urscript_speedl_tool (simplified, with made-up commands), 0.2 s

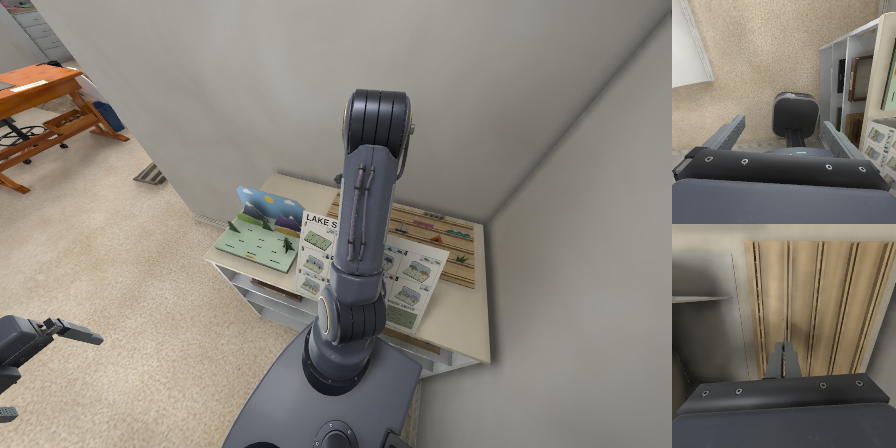R 91 627 539, 0 100 0, 25 0 97, 2. L -460 436 35, 0 100 0, 53 0 85, 110. Base. Head -58 52. Camera 1589, 0 79 62, 100 0 0

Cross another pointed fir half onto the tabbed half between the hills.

right: speedl(in_tool([0.162, -0.051, -0.110, -0.01, 0.00, -0.69]), a=5)
right: rq_move(255)
left: speedl(in_tool([0.000, -0.002, 0.000, 0.00, 0.00, 0.00]), a=5)
left: rq_move(0)
set_base([0.000, 0.000, 0.00])
set_head([0.00, 0.00])
